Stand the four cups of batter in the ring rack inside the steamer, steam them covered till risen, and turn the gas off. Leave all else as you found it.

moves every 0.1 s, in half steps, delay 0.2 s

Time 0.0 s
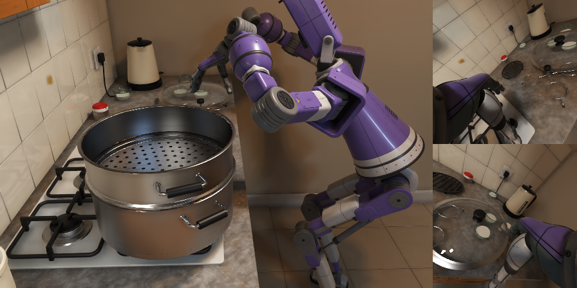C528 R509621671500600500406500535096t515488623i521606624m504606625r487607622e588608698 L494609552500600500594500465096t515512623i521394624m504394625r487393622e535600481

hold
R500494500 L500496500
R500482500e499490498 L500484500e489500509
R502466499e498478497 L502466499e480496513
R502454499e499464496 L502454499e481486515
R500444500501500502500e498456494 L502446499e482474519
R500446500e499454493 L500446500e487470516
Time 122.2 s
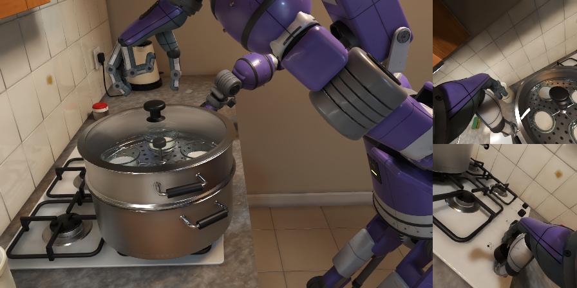C528 R481651539500600500401500486051t515514624i523580625m506579625r490540566e568588582 L471554403500600500599500514064t515493625i524414626m507414625r490460566e544548369

Ri500495500m500495500
Rt500504500i500495500m500495500
Ri500495500m500495500
Rt500503500i500495500m500495500
Rt500504500i500495500m500499500
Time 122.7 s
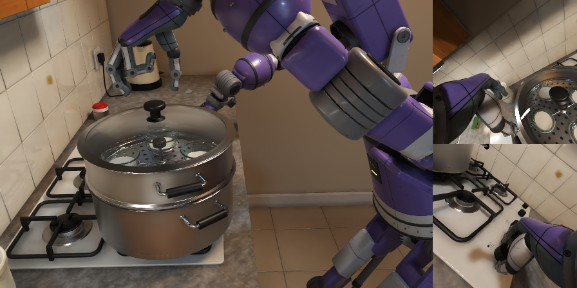C528 R481651539500600500401500486038t515520624i523573625m506572625r490540566e568588582 L471554403500600500599500514064t515493625i524414626m507414625r490460566e544548369

Ri500495500m500501500
Rt500504500i501500500m500501500
Rt500504500i500501500
Rt500504500
Rt500501500
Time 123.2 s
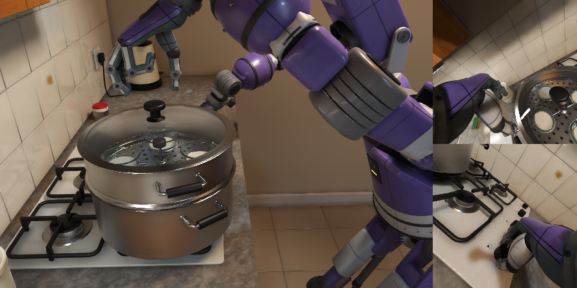C528 R481651539499600500401499486032t515524624i524570626m506572626r490540566e568588582 L471554403500600500599500514064t515493625i524414626m507414625r490460566e544548369

Rt500508498i499493498m500494498r500500498
Rt501519494i499487497m499489496r500500497
Rt502527491i498484496m499485495
Rr500500497
Rt503526491i498485496r500500497
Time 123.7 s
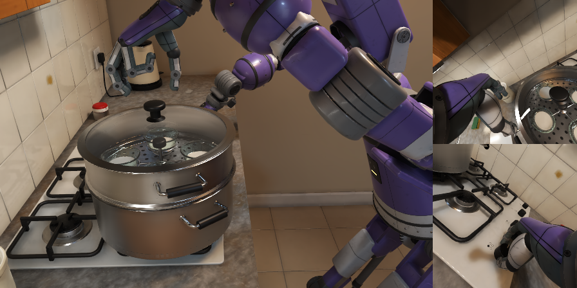C528 R481652539500600500401500486027t515527624i524569625m506570625r490540564e568588582 L471554403500600500599500514064t515493625i524414626m507414625r490460566e544548369

hold
Rr500500497
hold
Rr500501497
hold
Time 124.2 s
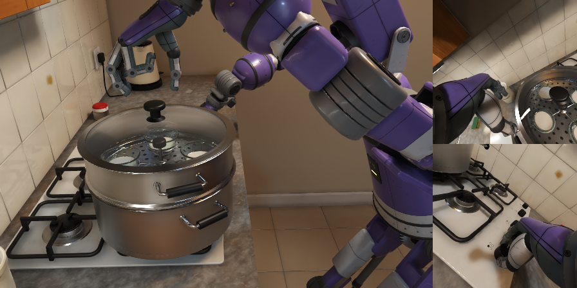C528 R481651539500600500401499486026t515528624i524568625m506570625r490540560e568588582 L471554403500600500599500514064t515493625i524414626m507414625r490460566e544548369

hold
R500500500502530499500r500501498
R500500500500558500500
R498500501500572500500
R500500503500574500500r500501499
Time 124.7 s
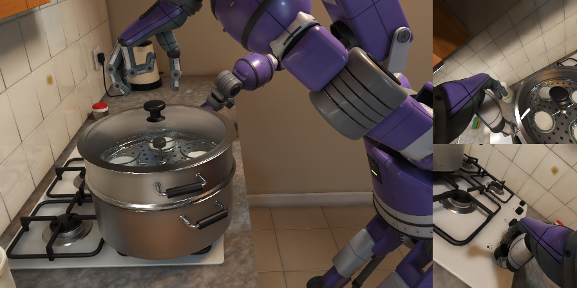C528 R481651539500600500400500499026t513528624i524568625m506570625r490542557e567588582 L471554403500600500599500514064t515493625i524414626m507414625r490460566e544548369

R501500502500574500500e446504484
R501500502500568500500
R501500502500544500500
R502500503500518500500
hold
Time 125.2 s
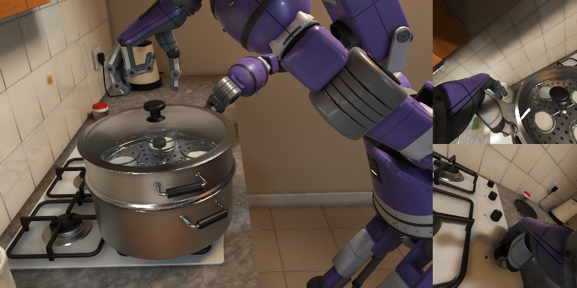C528 R481651539499600500418499557026t515528624i524568625m506569625r490543556e556590578 L470554403500600500599500514064t515493625i524414626m507414625r490460566e544548369

hold
hold
hold
hold
hold
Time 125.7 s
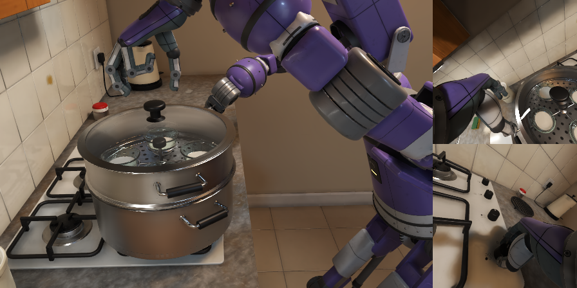C528 R481651539499600500420499560026t516528624i524568625m506569625r490543556e554590577 L470554403500600500599500514064t515493625i524414626m507414625r490460566e544548369

hold
hold
hold
hold
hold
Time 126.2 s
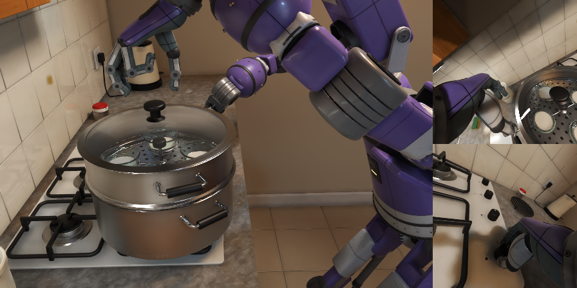C528 R481651539499600500420499560026t516528624i524568625m506569625r490543556e554590577 L470554403500600500599500514064t515493625i524414626m507414625r490460566e544548369

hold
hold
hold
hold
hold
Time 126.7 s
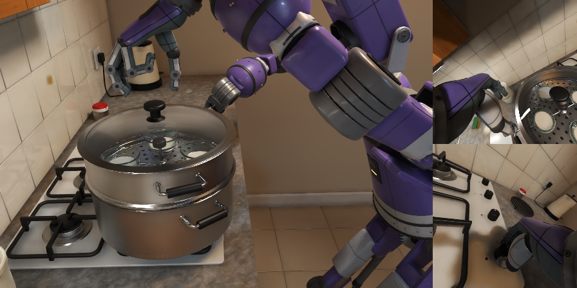C528 R481651539499600500420499560026t516528624i524568625m506569625r490543556e554590577 L470554403500600500599500514064t515493625i524414626m507414625r490460566e544548369

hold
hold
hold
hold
Rt501526490m500488496
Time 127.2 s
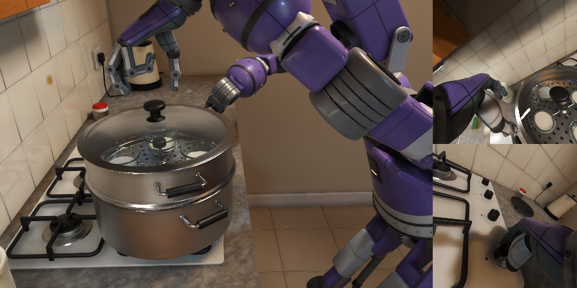C528 R481651539499600500420499560026t516528624i524568625m506569625r490543556e554590577 L470554403500600500599500514064t515493625i524414626m507414625r490460566e544548369

hold
hold
hold
hold
hold
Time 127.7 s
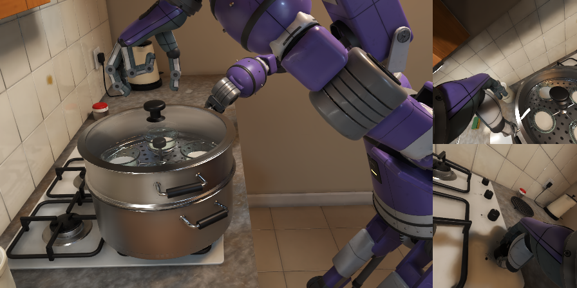C528 R481651539499600500420499560026t515528624i524568625m506569625r490543556e554590577 L470554403500600500599500514064t515493625i524414626m507414625r490460566e544548369

hold
hold
hold
hold
hold
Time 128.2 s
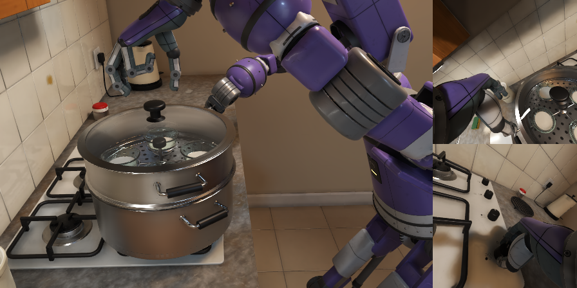C528 R481651539499600500420499560026t515528624i524568625m506569625r490543556e554590577 L470554403500600500599500514064t515493625i524414626m507414625r490460566e544548369

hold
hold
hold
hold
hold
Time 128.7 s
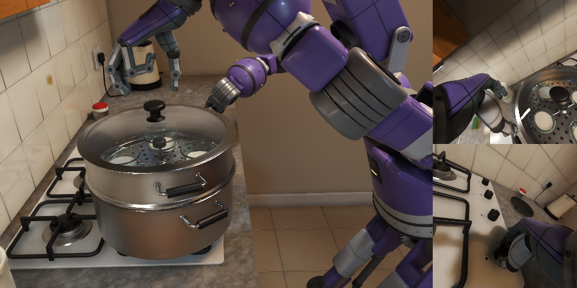C528 R481651539499600500420499560026t515528624i524568625m506569625r490543556e554590577 L470554403500600500599500514064t515493625i524414626m507414625r490460566e544548369

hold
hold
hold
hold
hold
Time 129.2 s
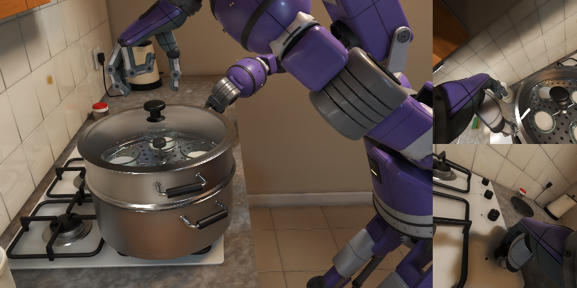C528 R481651539499600500420499560026t515528624i524568625m506569625r490543556e554590577 L470554403500600500599500514064t515493625i524414626m507414625r490460566e544548369

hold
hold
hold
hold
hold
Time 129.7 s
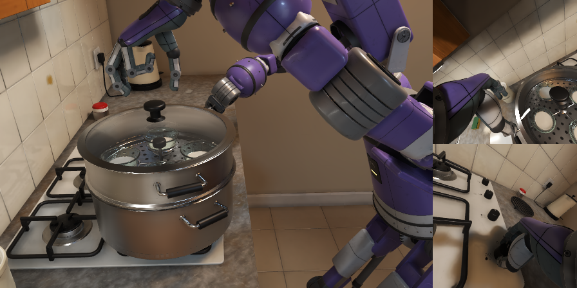C528 R481651539499600500420499560026t515528624i524568625m506569625r490543556e554590577 L470554403500600500599500514064t515493625i524414626m507414625r490460566e544548369

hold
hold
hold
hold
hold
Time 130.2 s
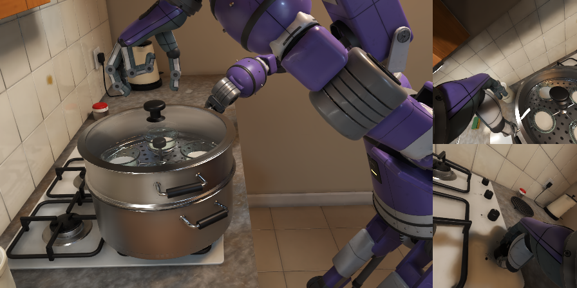C528 R481651539499600500420499560026t515528624i524568625m506569625r490543556e554590577 L470554403500600500599500514064t515493625i524414626m507414625r490460566e544548369

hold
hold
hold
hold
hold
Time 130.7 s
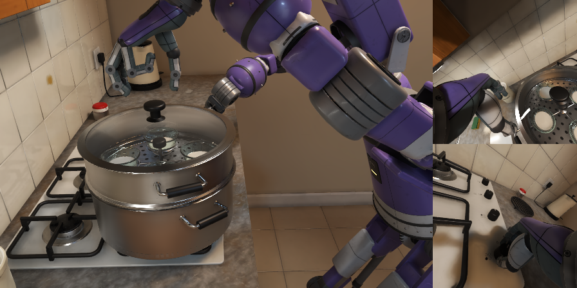C528 R481651539499600500420499560026t515528624i524568625m506569625r490543556e554590577 L470554403500600500599500514064t515493625i524414626m507414625r490460566e544548369

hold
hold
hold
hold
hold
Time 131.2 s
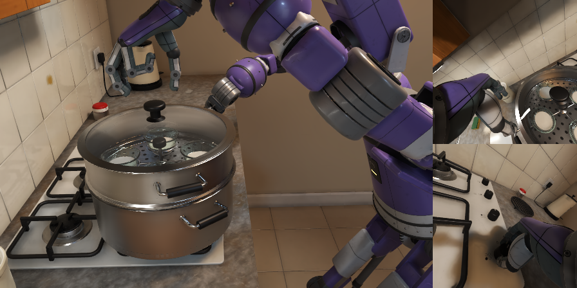C528 R481651539499600500420499560026t515528624i524568625m506569625r490543556e554590577 L470554403500600500599500514064t515493625i524414626m507414625r490460566e544548369

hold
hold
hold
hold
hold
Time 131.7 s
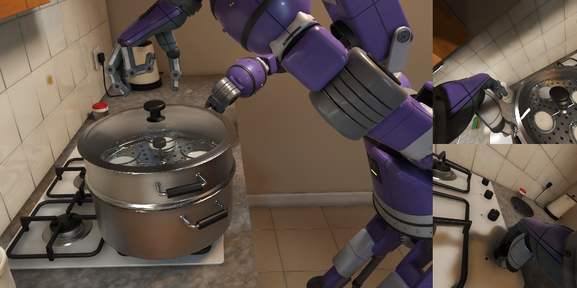C528 R481651539499600500420499560026t515528624i524568625m506569625r490543556e554590577 L470554403500600500599500514064t515493625i524414626m507414625r490460566e544548369

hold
Rt500526491
hold
hold
hold
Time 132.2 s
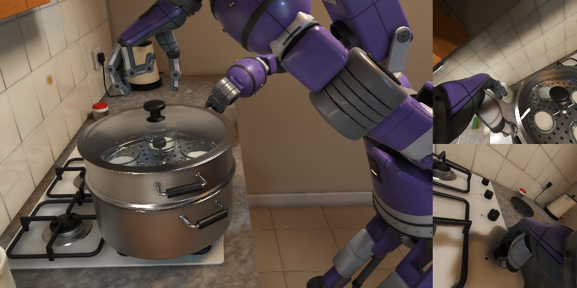C528 R481651539499600500420499560026t515528624i524568625m506569625r490543556e554590577 L470554403500600500599500514064t515493625i524414626m507414625r490460566e544548369

hold
hold
hold
hold
hold
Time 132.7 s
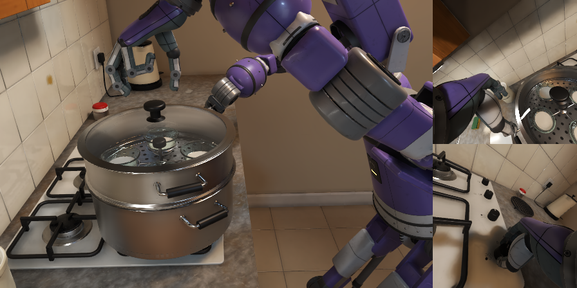C528 R481651539499600500420499560026t515528624i524568625m506569625r490543556e554590577 L470554403500600500599500514064t515493625i524414626m507414625r490460566e544548369

hold
hold
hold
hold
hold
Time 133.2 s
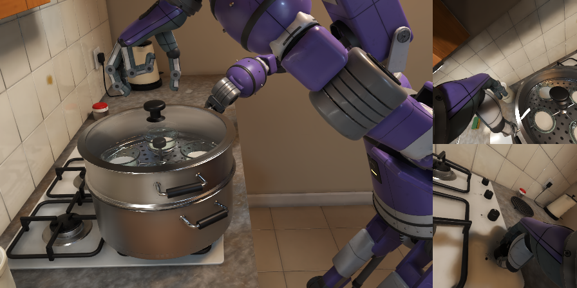C528 R481651539499600500420499560026t515528624i524568625m506569625r490543556e554590577 L470554403500600500599500514064t515493625i524414626m507414625r490460566e544548369

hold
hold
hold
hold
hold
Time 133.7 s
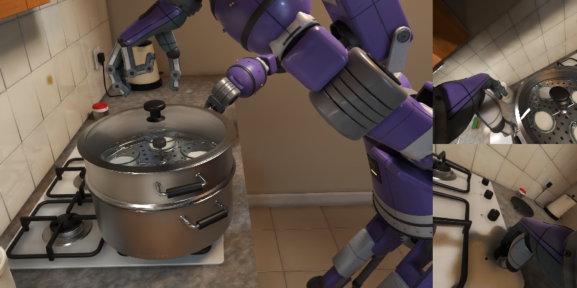C528 R481651539499600500420499560026t515528624i524568625m506569625r490543556e554590577 L470554403500600500599500514064t515493625i524414626m507414625r490460566e544548369

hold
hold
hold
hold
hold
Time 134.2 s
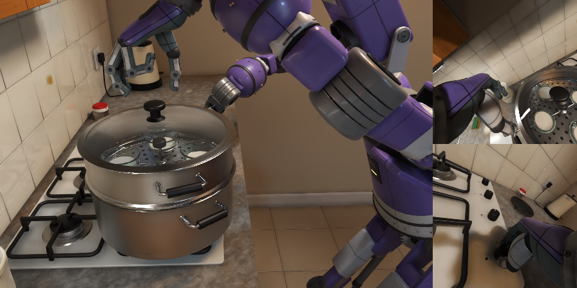C528 R481651539499600500420499560026t515528624i524568625m506569625r490543556e554590577 L470554403500600500599500514064t515493625i524414626m507414625r490460566e544548369

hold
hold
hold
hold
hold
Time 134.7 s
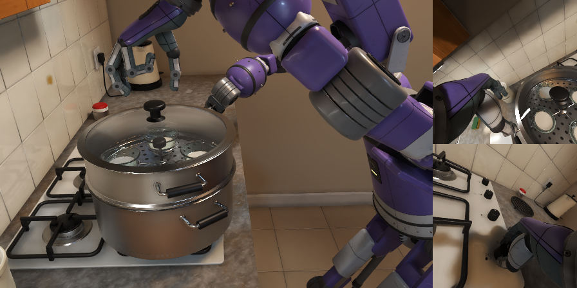C528 R481651539499600500420499560026t515528624i524568625m506569625r490543556e554590577 L470554403500600500599500514064t515493625i524414626m507414625r490460566e544548369

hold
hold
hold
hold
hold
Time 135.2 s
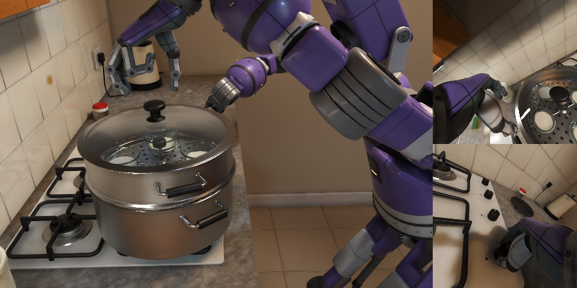C528 R481651539499600500420499560026t515528624i524568625m506569625r490543556e554590577 L470554403500600500599500514064t515493625i524414626m507414625r490460566e544548369

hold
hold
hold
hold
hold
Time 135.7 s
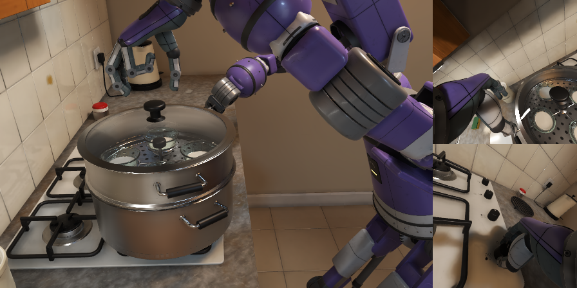C528 R481651539499600500420499560026t515528624i524568625m506569625r490543556e554590577 L470554403500600500599500514064t515493625i524414626m507414625r490460566e544548369

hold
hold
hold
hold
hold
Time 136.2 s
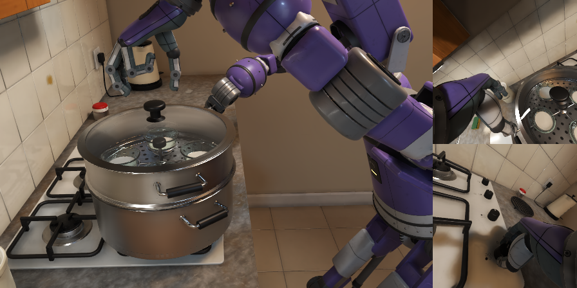C528 R481651539499600500420499560026t515528624i524568625m506569625r490543556e554590577 L470554403500600500599500514064t515493625i524414626m507414625r490460566e544548369

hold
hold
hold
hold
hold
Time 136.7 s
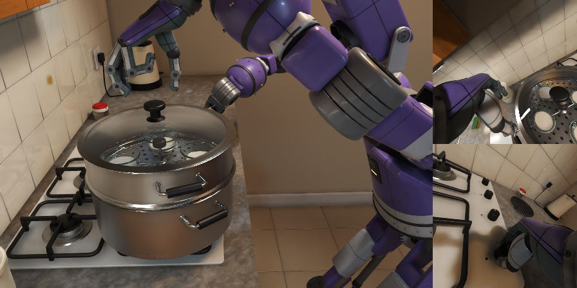C528 R481651539499600500420499560026t515528624i524568625m506569625r490543556e554590577 L470554403500600500599500514064t515493625i524414626m507414625r490460566e544548369

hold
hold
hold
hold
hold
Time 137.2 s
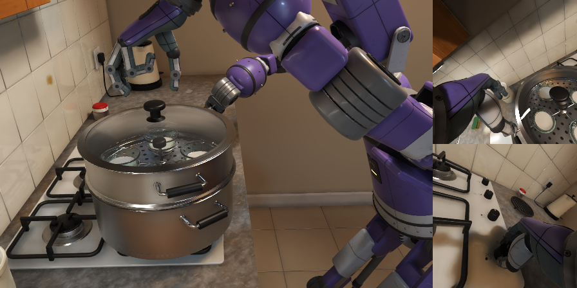C528 R481651539499600500420499560026t515528624i524568625m506569625r490543556e554590577 L470554403500600500599500514064t515493625i524414626m507414625r490460566e544548369

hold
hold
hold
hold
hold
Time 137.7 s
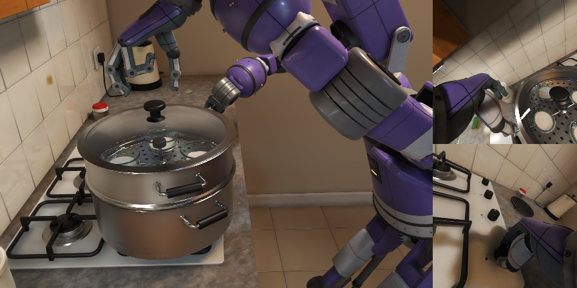C528 R481651539499600500420499560026t515528624i524568625m506569625r490543556e554590577 L470554403500600500599500514064t515493625i524414626m507414625r490460566e544548369

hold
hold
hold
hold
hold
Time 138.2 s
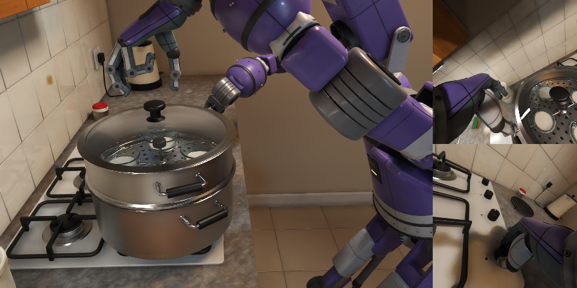C528 R481651539499600500420499560026t515528624i524568625m506569625r490543556e554590577 L470554403500600500599500514064t515493625i524414626m507414625r490460566e544548369

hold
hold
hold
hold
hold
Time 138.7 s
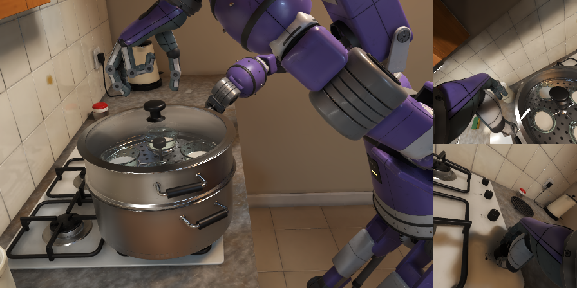C528 R481651539499600500420499560026t515528624i524568625m506569625r490543556e554590577 L470554403500600500599500514064t515493625i524414626m507414625r490460566e544548369

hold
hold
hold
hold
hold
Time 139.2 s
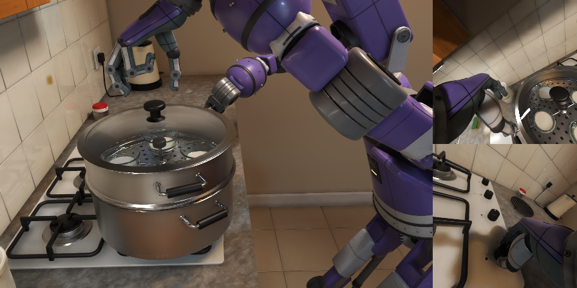C528 R481651539499600500420499560026t515528624i524568625m506569625r490543556e554590577 L470554403500600500599500514064t515493625i524414626m507414625r490460566e544548369

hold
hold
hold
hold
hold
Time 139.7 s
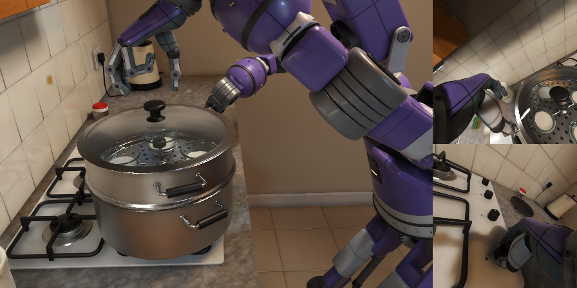C528 R481651539499600500420499560026t515528624i524568625m506569625r490543556e554590577 L470554403500600500599500514064t515493625i524414626m507414625r490460566e544548369

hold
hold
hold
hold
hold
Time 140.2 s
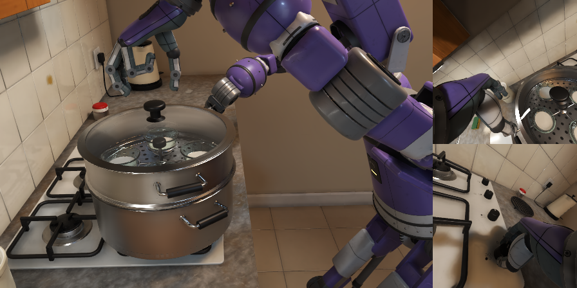C528 R481651539499600500420499560026t515528624i524568625m506569625r490543556e554590577 L470554403500600500599500514064t515493625i524414626m507414625r490460566e544548369

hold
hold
Rt499526490i498485495m500489496
hold
hold
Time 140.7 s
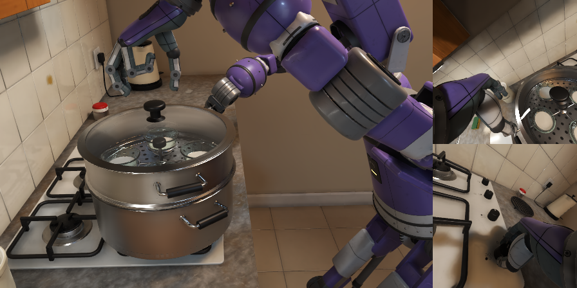C528 R481651539499600500420499560026t515528624i524568625m506569625r490543556e554590577 L470554403500600500599500514064t515493625i524414626m507414625r490460566e544548369

hold
hold
hold
hold
hold
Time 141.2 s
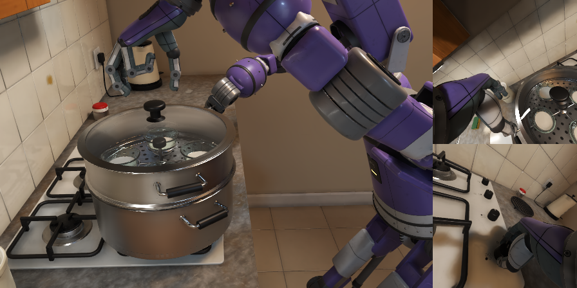C528 R481651539499600500420499560026t515528624i524568625m506570625r490543556e554590577 L470554403500600500599500514064t515493625i524414626m507414625r490460566e544548369

hold
hold
hold
hold
hold
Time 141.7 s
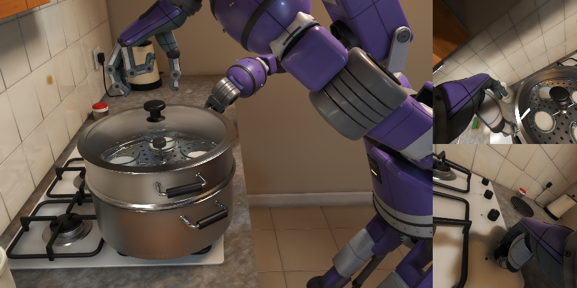C528 R481651539499600500420499560026t515528624i524568625m506570625r490543556e554590577 L470554403500600500599500514064t515493625i524414626m507414625r490460566e544548369

hold
hold
Rt501526491
hold
hold
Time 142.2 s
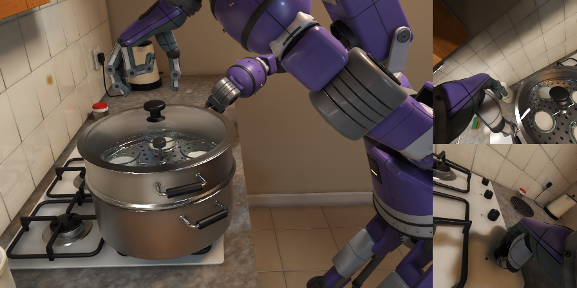C528 R481651539499600500420499560026t515528624i524568625m506570625r490543556e554590577 L470554403500600500599500514064t515493625i524414626m507414625r490460566e544548369

hold
hold
hold
hold
hold
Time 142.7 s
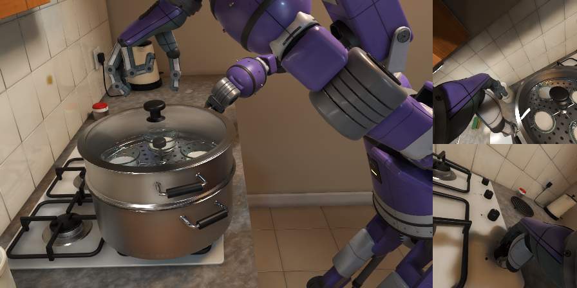C528 R481651539499600500420499560026t515528624i524568625m507570625r490543556e554590577 L470554403500600500599500514064t515493625i524414626m507414625r490460566e544548369

hold
hold
hold
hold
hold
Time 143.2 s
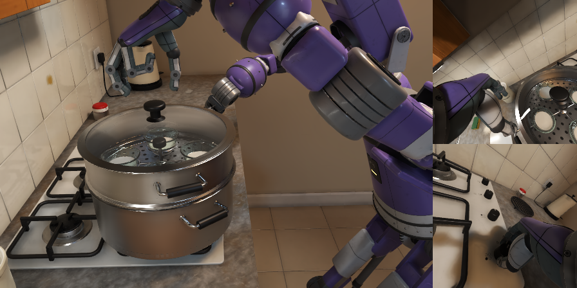C528 R481651539499600500420499560026t515528624i524568625m507570625r490543556e554590577 L470554403500600500599500514064t515493625i524414626m507414625r490460566e544548369

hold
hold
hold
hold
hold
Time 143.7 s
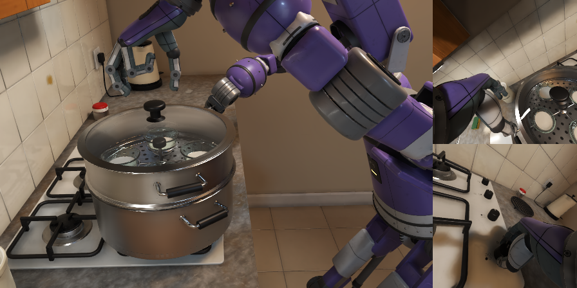C528 R481651539499600500420499560026t515528624i524568625m507570625r490543556e554590577 L470554403500600500599500514064t515493625i524414626m507414625r490460566e544548369

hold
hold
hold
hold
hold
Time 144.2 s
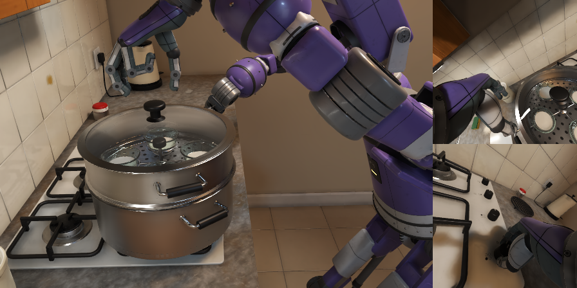C528 R481651539499600500420499560026t515528624i524568625m507570625r490543556e554590577 L470554403500600500599500514064t515493625i524414626m507414625r490460566e544548369

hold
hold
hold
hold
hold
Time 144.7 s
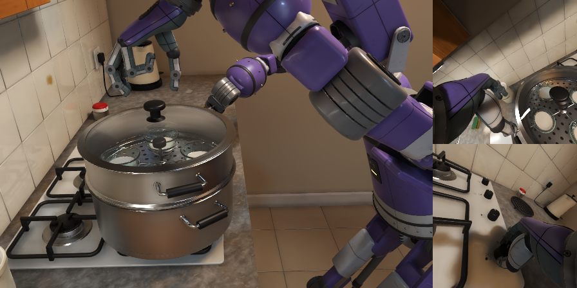C528 R481651539499600500420499560026t515528624i524568625m507570625r490543556e554590577 L470554403500600500599500514064t515493625i524414626m507414625r490460566e544548369

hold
Rt502527490
hold
hold
hold
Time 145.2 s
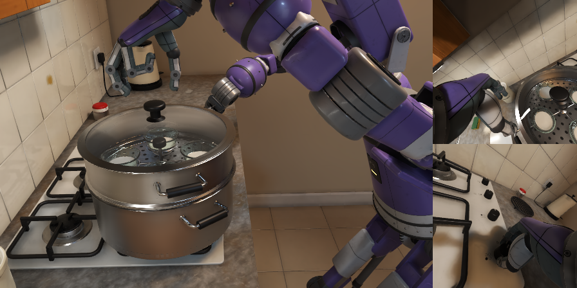C528 R481651539499600500420499560026t515528624i524568625m507570625r490543556e554590577 L470554403500600500599500514064t515493625i524414626m507414625r490460566e544548369

hold
hold
hold
hold
hold
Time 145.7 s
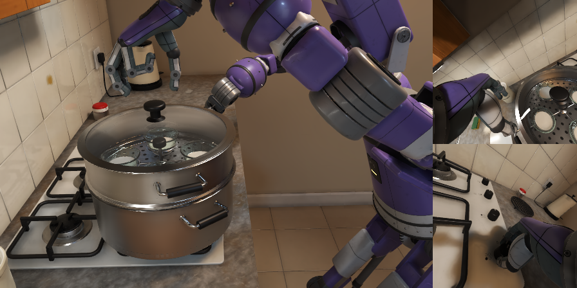C528 R481651539499600500420499560026t515528624i524568625m507570625r490543556e554590577 L470554403500600500599500514064t515493625i524414626m507414625r490460566e544548369

hold
hold
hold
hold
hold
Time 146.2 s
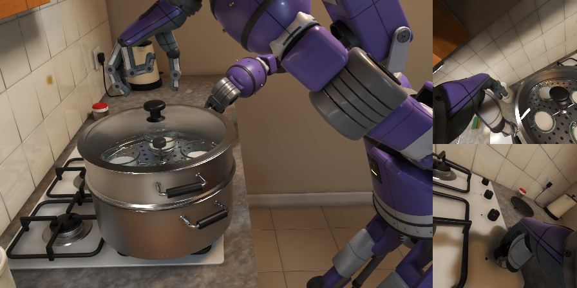C528 R481651539499600500420499560026t515528624i524568625m507570625r490543556e554590577 L470554403500600500599500514064t515493625i524414626m507414625r490460566e544548369

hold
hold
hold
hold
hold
